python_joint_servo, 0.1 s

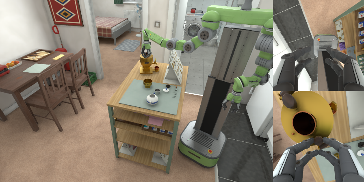R joints 91 42 31 33 130 134 -57, 73 -793 1082, 0 0 -100, -9 100 0, 20, tips 18 -18 146, 18 18 146, -18 6 142, -18 -6 142. L joints -20 -32 4 138 127 139 -123, 238 133 936, 0 0 -100, 0 -100 0, 40, tips 18 28 146, 18 -28 146, -18 -28 146, -18 28 146. Torso joints 842. Base. Camera 1414 153 1794, -63 -51 -58, -62 78 -2
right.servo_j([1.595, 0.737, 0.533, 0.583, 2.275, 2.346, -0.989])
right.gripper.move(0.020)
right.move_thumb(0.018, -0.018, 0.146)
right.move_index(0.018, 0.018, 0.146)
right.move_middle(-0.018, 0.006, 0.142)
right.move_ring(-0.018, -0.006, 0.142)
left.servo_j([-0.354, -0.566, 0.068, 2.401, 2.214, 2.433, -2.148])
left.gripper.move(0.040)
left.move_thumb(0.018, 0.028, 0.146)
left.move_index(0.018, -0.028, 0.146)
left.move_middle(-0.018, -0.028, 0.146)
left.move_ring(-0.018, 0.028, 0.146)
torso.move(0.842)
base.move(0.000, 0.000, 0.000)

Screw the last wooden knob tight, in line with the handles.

right.servo_j([1.594, 0.776, 0.466, 0.613, 2.272, 2.350, -0.727])
right.gripper.move(0.005)
right.move_thumb(0.018, -0.012, 0.144)
right.move_index(0.018, 0.010, 0.143)
right.move_middle(-0.018, 0.004, 0.141)
right.move_ring(-0.018, -0.004, 0.141)
left.move_index(0.018, -0.027, 0.146)
left.move_middle(-0.018, -0.027, 0.146)
left.move_ring(-0.018, 0.027, 0.146)
